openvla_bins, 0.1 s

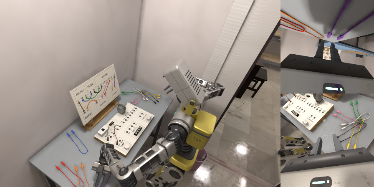R 236 -24 1558, -78 60 16, -34 -63 70, 36. L -250 532 1005, -26 94 -21, 96 24 -11, 21. Base. Camera 1960, 12 -76 -63

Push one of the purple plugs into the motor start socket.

128 128 128 128 128 128 83 128 133 132 128 128 128 49 128 128 128
